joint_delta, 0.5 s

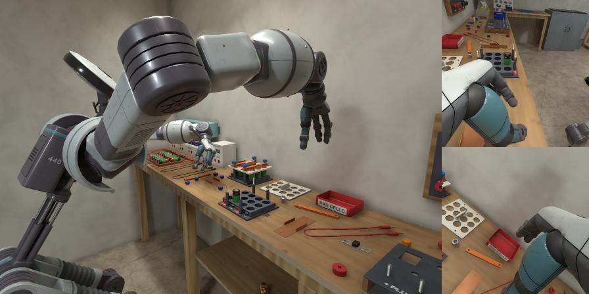R joints 59 118 -21 103 115 -54 2, 583 -637 312, 0 0 -100, 100 0 0, 119, tips 21 -14 152, 30 130 154, 6 130 155. L joints 116 34 -83 97 132 -75 -23, 590 -38 108, -59 -1 -81, 3 100 -3, 22, tips 21 -29 153, 23 -87 155, 9 -54 93. Torso joints 343. Base. Camera -193 -966 464, 70 69 -20, 70 -72 -3

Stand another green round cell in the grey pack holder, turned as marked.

R499501501500500499500500 L497657533565449488356501t500500500i500500500m500500500
